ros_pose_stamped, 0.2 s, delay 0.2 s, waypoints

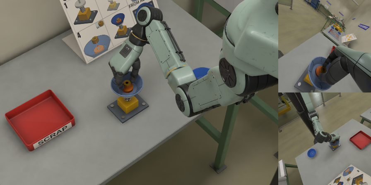R 556 -154 151, 0 0 -100, 24 97 0, 15, tips 20 32 149, 20 79 150, 8 54 76, -13 51 67. Base. Camera -127 683 1442, 37 -50 -78, -81 -59 -1
pose: {position: {x: 0.5563, y: -0.1544, z: 0.1508}, orientation: {x: -0.123, y: -0.992, z: 0.001, w: 0.000}}
gripper: {position: 0.0151}
thumb: {thumb_x: 0.0204, thumb_y: 0.0324, thumb_z: 0.1488}
index: {index_x: 0.0204, index_y: 0.0793, index_z: 0.1501}
middle: {middle_x: 0.0078, middle_y: 0.0539, middle_z: 0.0757}
ring: {ring_x: -0.0133, ring_y: 0.0508, ring_z: 0.0674}
base: {forward: 0.0000, left: 0.0000, turn_left: 0.000}

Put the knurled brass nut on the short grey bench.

pose: {position: {x: 0.5564, y: -0.1543, z: 0.1509}, orientation: {x: -0.224, y: -0.975, z: 0.001, w: 0.001}}
gripper: {position: 0.0186}
thumb: {thumb_x: 0.0200, thumb_y: 0.0309, thumb_z: 0.1483}
index: {index_x: 0.0194, index_y: 0.0822, index_z: 0.1491}
middle: {middle_x: 0.0078, middle_y: 0.0524, middle_z: 0.0849}
ring: {ring_x: -0.0133, ring_y: 0.0496, ring_z: 0.0738}
base: {forward: 0.0004, left: 0.0000, turn_left: 0.000}
